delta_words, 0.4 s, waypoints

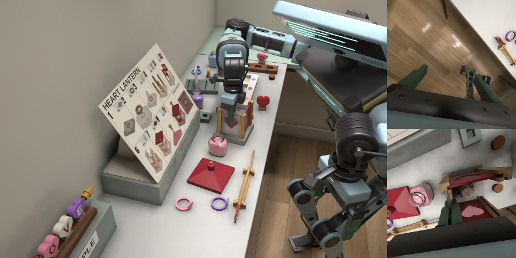R 119 779 1068, 0 100 0, 42 0 91, 3. L 282 621 494, 0 100 0, -22 0 97, 110. Base. Camera 889, -2 61 79, 100 3 0

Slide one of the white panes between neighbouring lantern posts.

R right 1 down 8 away 1 tipaway 0 close 3 L right 0 B500500500
